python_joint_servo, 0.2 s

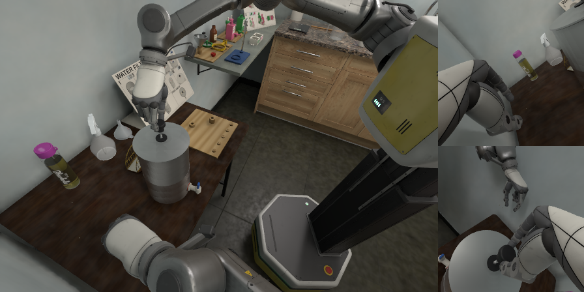R joints 103 29 -127 52 0 50 100, 759 11 335, 0 0 -100, 15 99 0, 15, tips 15 28 134, 16 71 135, 7 49 68, -11 47 60. L joints 58 64 -78 90 37 -11 49, 781 281 223, 32 -19 -93, -80 46 -38, 16, tips 15 -28 134, 16 -74 135, 7 -46 80, -11 -44 71. Torso joints 784. Base. Camera 624 433 710, -6 -68 -73, -100 0 9
right.servo_j([1.793, 0.502, -2.219, 0.900, -0.003, 0.868, 1.749])
right.gripper.move(0.015)
right.move_thumb(0.015, 0.028, 0.134)
right.move_index(0.016, 0.071, 0.135)
right.move_middle(0.007, 0.049, 0.068)
right.move_ring(-0.011, 0.047, 0.060)
left.servo_j([1.004, 1.111, -1.355, 1.570, 0.639, -0.199, 0.852])
left.gripper.move(0.016)
left.move_thumb(0.015, -0.028, 0.134)
left.move_index(0.016, -0.074, 0.135)
left.move_middle(0.007, -0.046, 0.080)
left.move_ring(-0.011, -0.044, 0.071)
torso.move(0.784)
base.move(0.000, 0.000, 0.000)

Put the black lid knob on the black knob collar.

right.servo_j([1.778, 0.496, -2.217, 0.895, -0.004, 0.859, 1.741])
right.gripper.move(0.001)
right.move_thumb(0.013, 0.045, 0.130)
right.move_index(0.019, 0.055, 0.130)
right.move_middle(0.007, 0.048, 0.068)
left.move_thumb(0.015, -0.027, 0.135)
left.move_middle(0.007, -0.047, 0.080)
left.move_ring(-0.011, -0.043, 0.071)
